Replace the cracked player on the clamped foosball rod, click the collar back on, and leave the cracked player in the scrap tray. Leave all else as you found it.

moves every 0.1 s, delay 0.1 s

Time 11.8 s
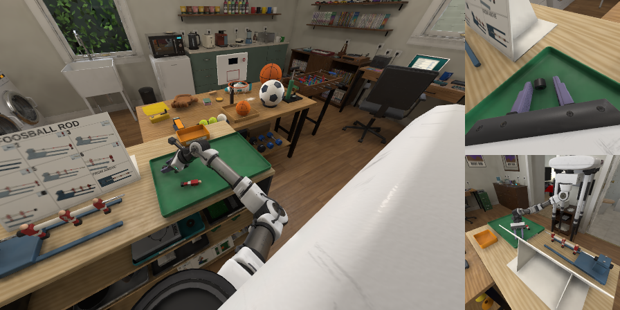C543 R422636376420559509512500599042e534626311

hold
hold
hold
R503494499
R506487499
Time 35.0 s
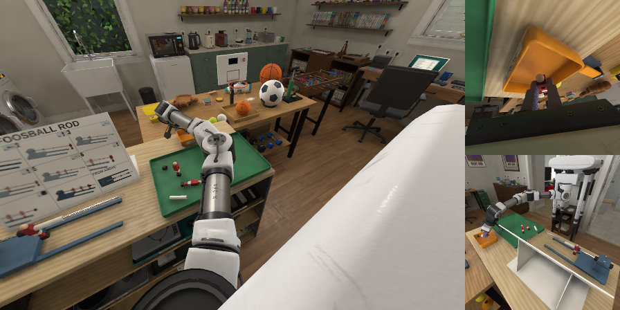C543 R440625436516581556404500527017e493575336

R497520500
R497523500
R498522500
R499516500
R499508500
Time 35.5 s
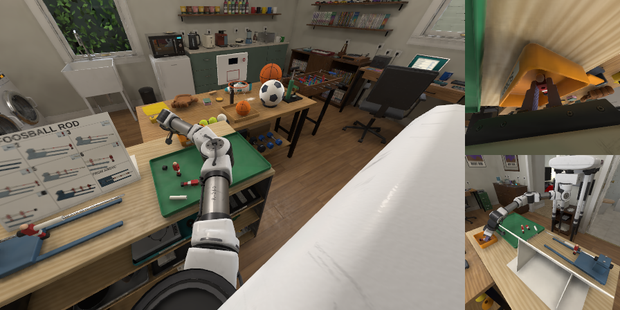C543 R439635436516581556404500527017e492580336

hold
hold
R500502500500500500514
hold
hold
hold
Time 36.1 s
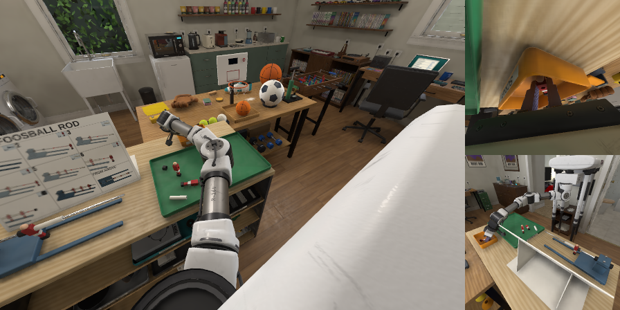C543 R439636436516581557404500527024e492580336

hold
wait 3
R500494501
R500486500e501496501
R500473500e502491500
R501466498
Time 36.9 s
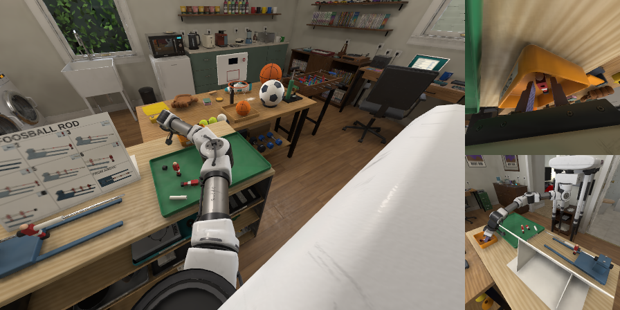C543 R439633435516581557404500527031e492579336

R503465491497503503500
R506472480493506507511
R510482467489511512500
R514491456485515516500
R517497449482517519500
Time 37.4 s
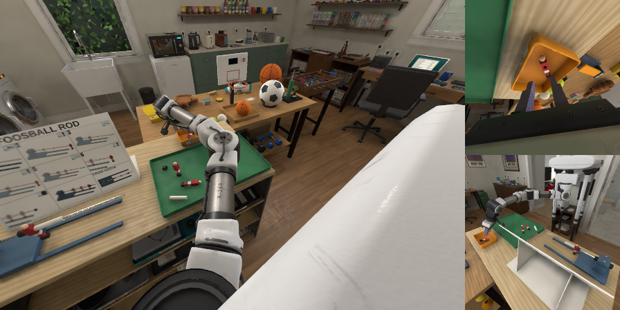C543 R442619426512588547408492538042e503573335

R517499446481518521500
R518501445481518521500
R517501444481518520500
R517501444480518520500
R516500444480519521500e547531479
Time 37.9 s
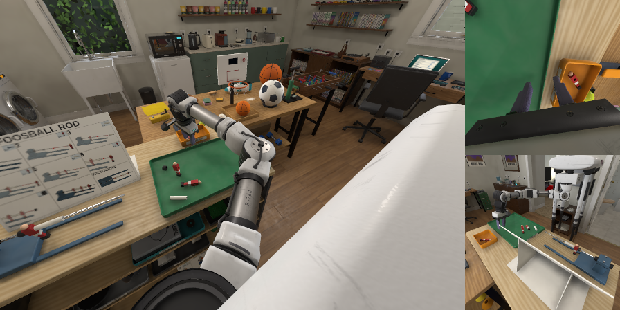C543 R450619402491597521426480564042e522577331

R517500445480519521500e546537475
R517501445481518521500
R517500445481518521500
R516500445481518521500
R514502447481517520500
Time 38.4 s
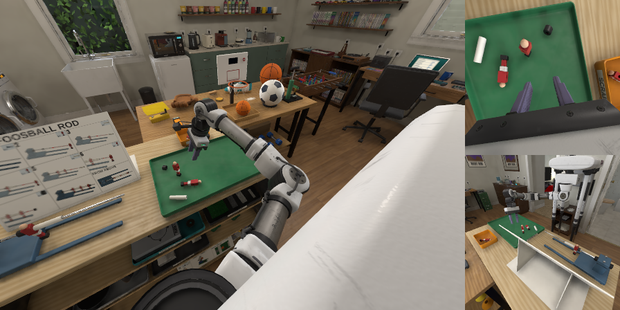C543 R457615371456590496460485590042e548595312

R511506452483515518500
R503515462486512514500
R496522473491508510500
R492523485495504505500
R492517494
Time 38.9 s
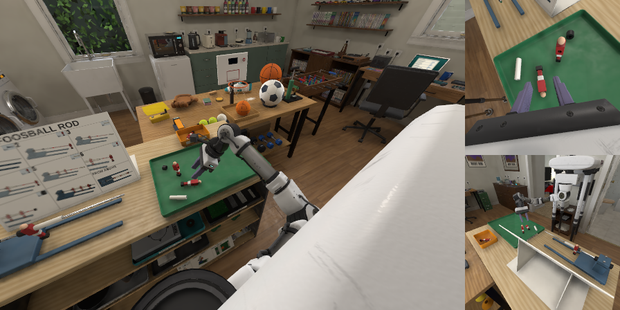C543 R462623355436576490483498598042e556614299

R495510498
hold
hold
hold
R498503500
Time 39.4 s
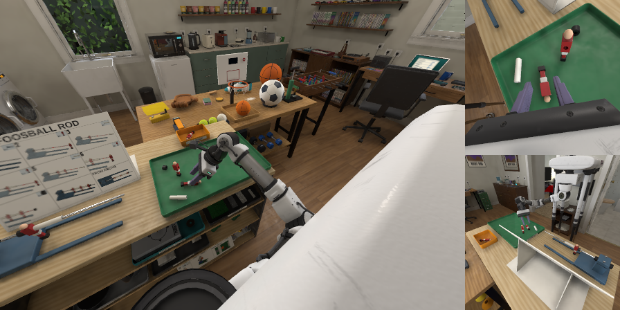C543 R460628353434575490484500599042e556618297

R496507500
R492513500
R490517499499500500489
R490516499
R493511499
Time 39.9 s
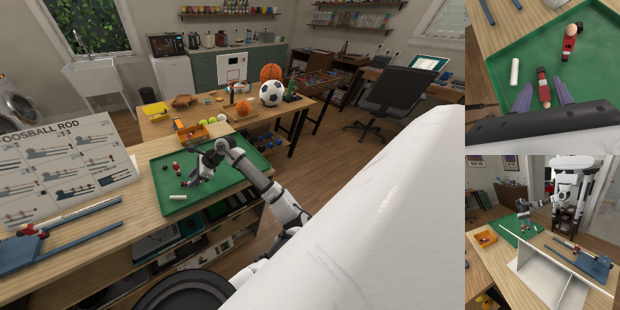C543 R456634353434575489484501599042e554620297

R496505500
hold
hold
R500500500500500500469
hold
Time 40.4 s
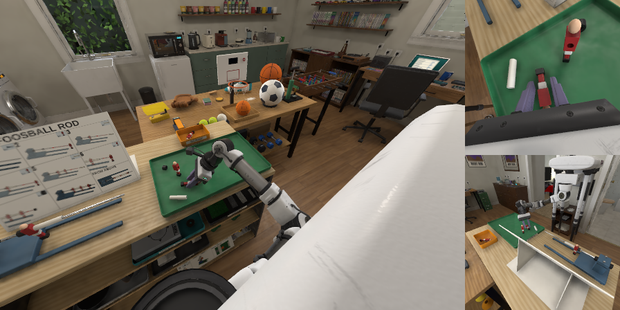C543 R455635353434575489484500599024e554621297

hold
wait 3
R500494500
R500486500501500500500
R499477499503498499500
R496472497506495498500
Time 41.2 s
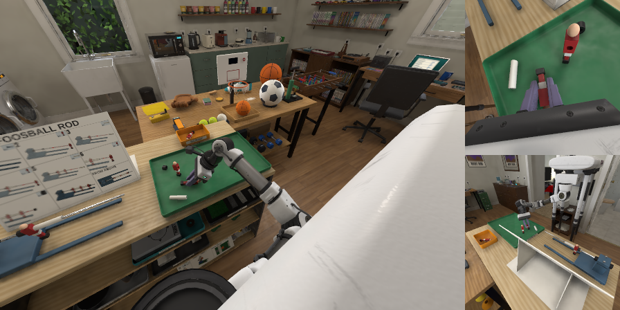C543 R455633353434575489484500599019e554620298

R491475494512489494500
R486481493518483491500
R483489491521480489500
R483494491522479489500
R483498491523479489500
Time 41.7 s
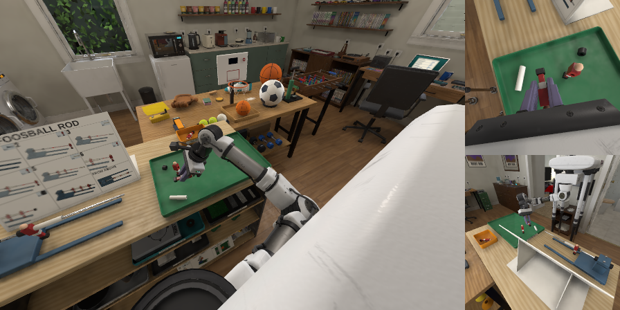C543 R450622350445583495463481591019e553608306

R483499491523479490500
R483500491523479490500
R483500490523479489500
R483500491523480489500
R483500491523480489500e485480515
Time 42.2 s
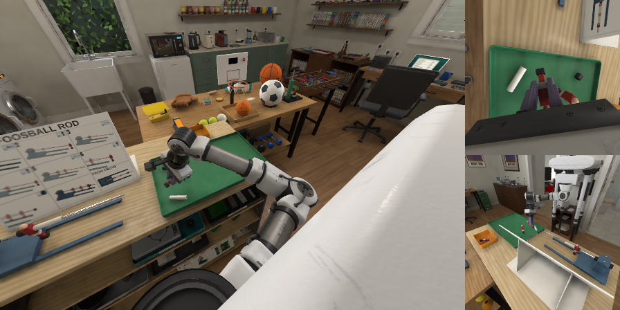C543 R442622345460591512429461559019e548598314

R483501491523479489500e485482514
R483500491523479489500e483480514
R483500491523479489500e485479513
R483500491523479489500e481478513
R482500491522479489500
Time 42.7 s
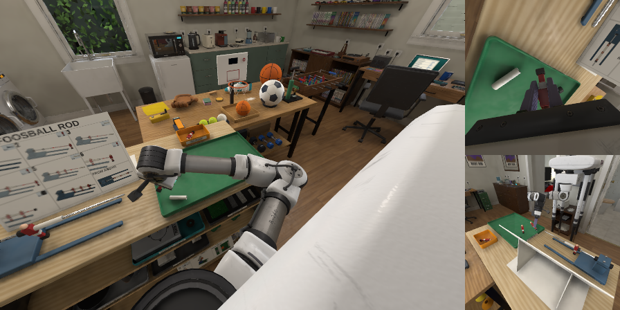C543 R433622341469588536408462513019e541588322

R482500491522479489500
R481500490523479489500
R480501489523480489500
R477503488521481490500
R476504488517484491500
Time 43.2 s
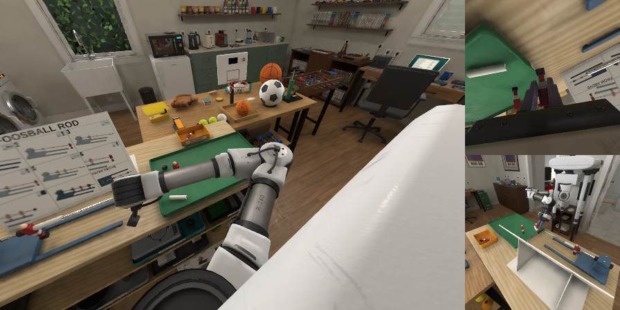C543 R421619333467573559408488463019e525572328

R479505489511489495500e472495510
R485505491505495498500e479502507
R492503495
hold
R500499500500500500500
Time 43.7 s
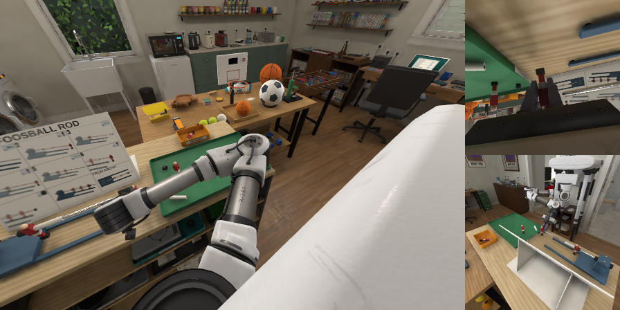C543 R415624331464567565413500451019e517574332

hold
hold
R496500499
R491500497
R488499495
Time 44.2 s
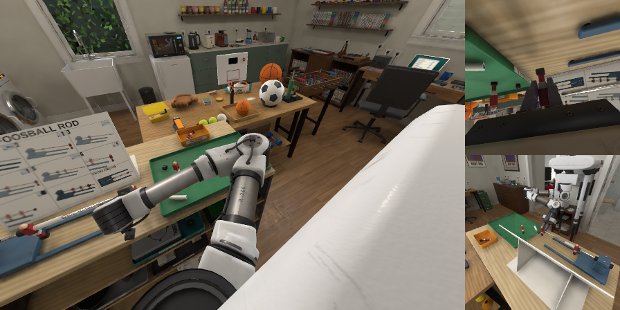C543 R413621328463567564413500450019e516571331

R487499494
R489499494
R491500495
R495500498
R498500499
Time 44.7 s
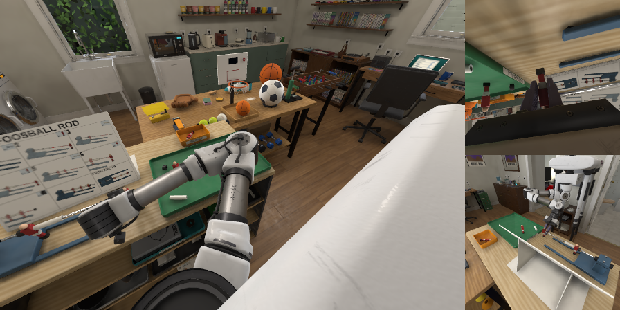C543 R407621325463567564413500450019e507571333

hold
hold
R497500498
R493500496
R487500493
R484500491e480505504
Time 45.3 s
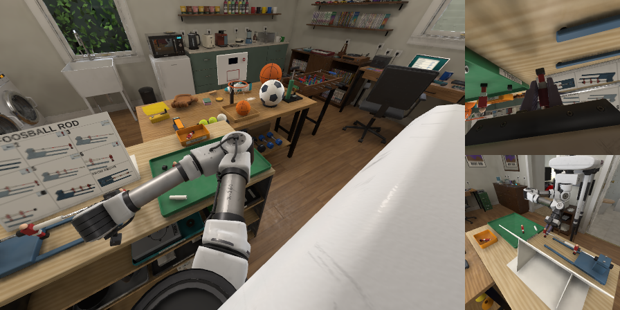C543 R405621324463567564413500450019e505571333

R485500492
R490500494500500501517
R494500497
hold
hold
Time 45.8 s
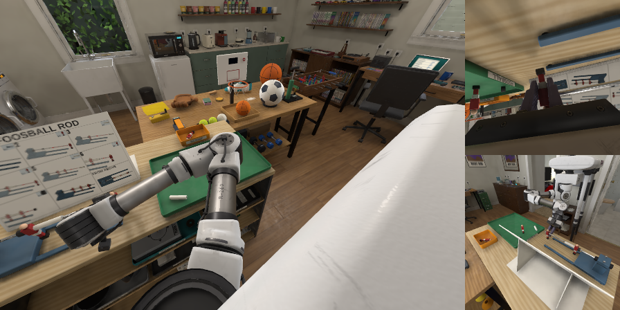C543 R400621321462567564413499450019e497572334

hold
hold
hold
hold
R503502496498500499500
R505504491496500497500
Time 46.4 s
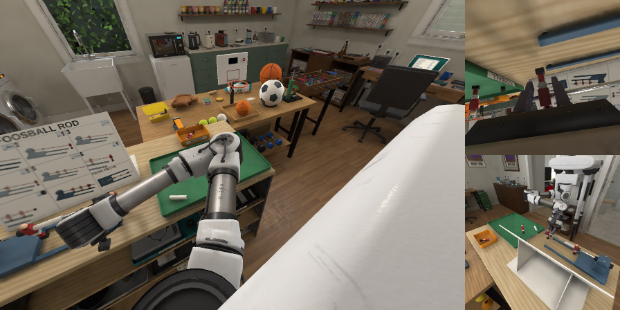C543 R400621321462567564413499450036e497572334

R509506487493500496500
R513506487492500496500
R519501495492501498500
R523495504492504501506
R526492509488510505500e540512495
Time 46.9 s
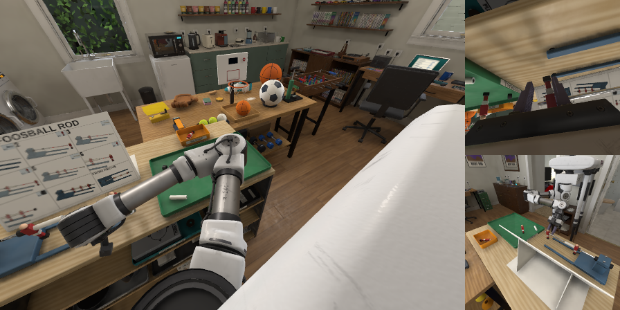C543 R399626319466576556413497451036e494576336

R527494510483515509500
R526496510480519512500
R525498509479520512500
R523498507478520512500
R522498507478520512500
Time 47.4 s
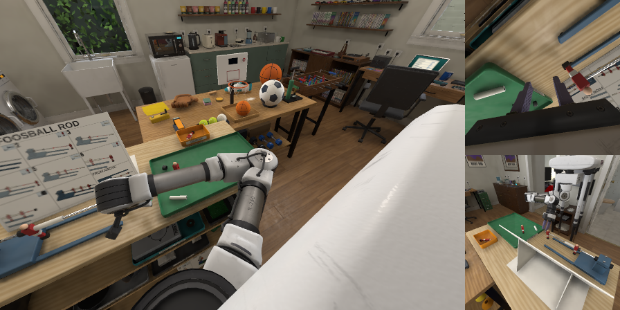C543 R420623324467585541406472483042e523585330

R522499507478521512500e533533479
R522499507479521512500
R522499506479520513500
R521498506479520513500
R522498507478520512500
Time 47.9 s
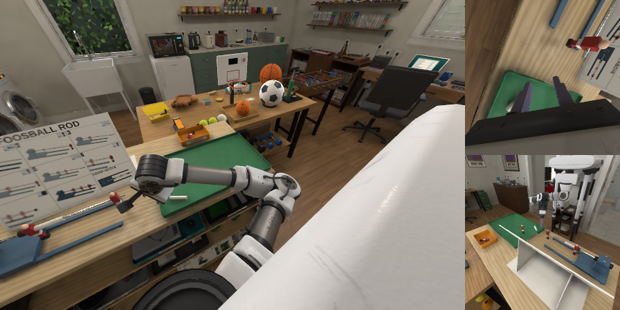C543 R433623328457588519419453534042e543604316

R521498507478520512500
R522499507478520512500
R522498507478520513500
R522498507478520512500
R521498507478520512500
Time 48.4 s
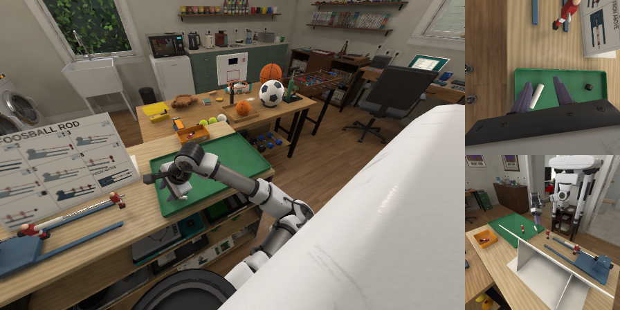C543 R443622331444582504444458572042e551615305

R521498507479520512500e508528469
R521499507479520513500
R520502507478520512500
R517505507478519512500
R509512506481517510500
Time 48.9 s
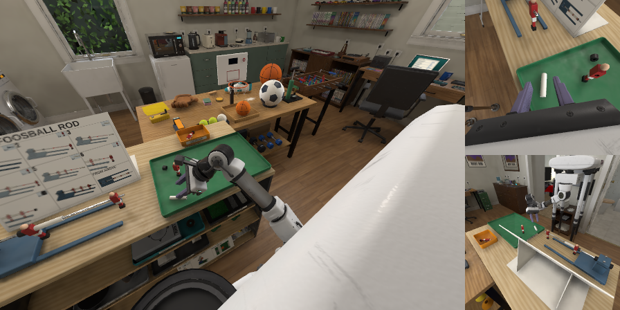C543 R453621335427569498481483597042e555628288

R502517505485514509500
R496518503491508505500
R494514501496504502500
R495508500
hold
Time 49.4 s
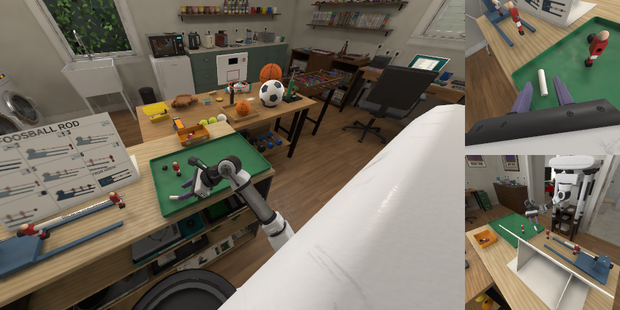C543 R453629336420560499499501600042e552639278

hold
hold
R497503499
R494506499
R490511498
R487514498500500500485
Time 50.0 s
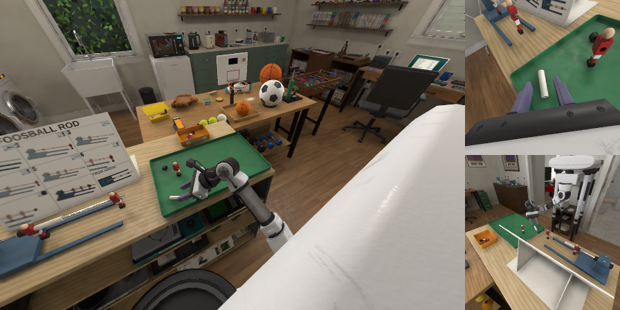C543 R451630336420561499499500600042e551640278

R488514498
R491510499
R496505500
hold
R500500500
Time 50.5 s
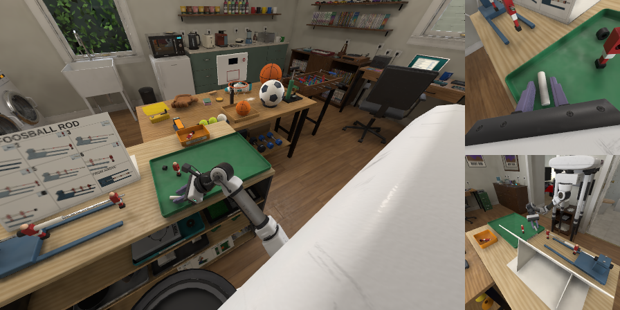C543 R447635336420561499499500600027e549642277

R500500500500500500473
hold
hold
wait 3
R500494500
R499487500
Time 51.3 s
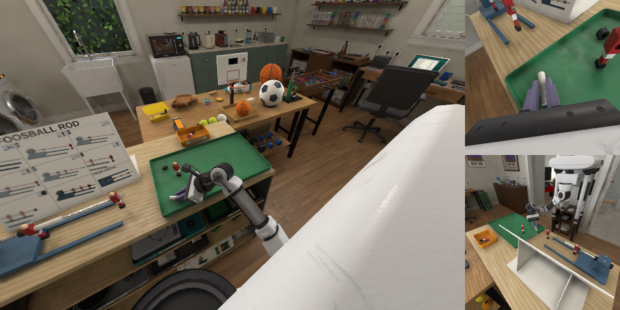C543 R447635336420561499499500600013e549642278

R497476500500498500500
R493469500500496500500
R481467500500488500500
R468470500500481501500
R457477501500475501500
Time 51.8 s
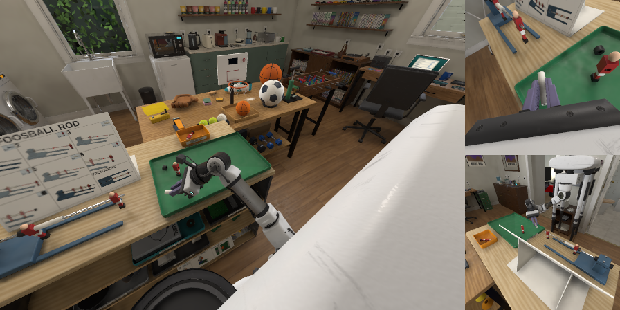C543 R442622336421561490488500599013e547631295

R453484500500474501500
R455492497500477500500
R461497494500483500500
R472501493500491500500
R482503494500497501500
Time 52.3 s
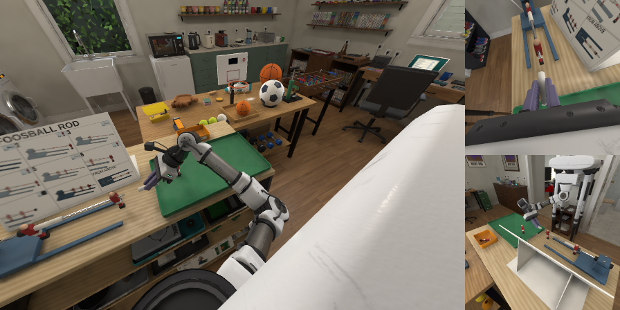C543 R421617334431561462452501588013e531621316

R492503497
hold
hold
hold
R497500498
R493500497
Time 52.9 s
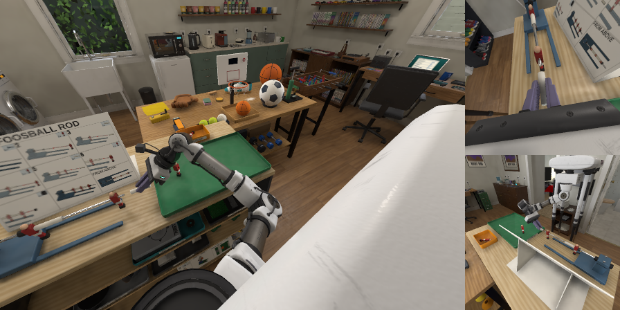C543 R417617333430560461452500587013e530622316

R489500495
R488500495
R489500494
R492500495
R496500498
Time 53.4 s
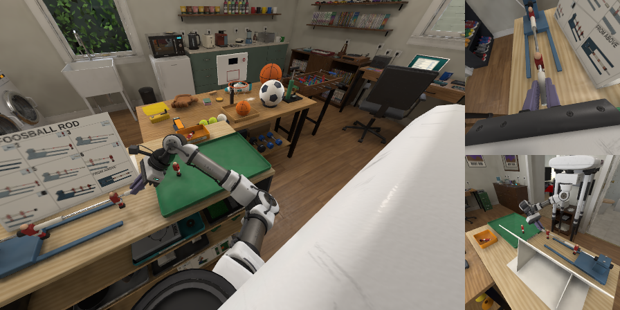C543 R413617331430560461451500587013e527622317

hold
R500500500
hold
hold
R495500498
R489500494
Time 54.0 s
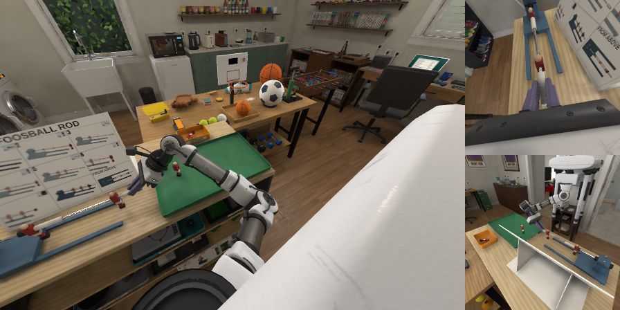C543 R412618330430560461452500587013e527622317

R482500490
R477500487
R474500485
R474500485
R479500488
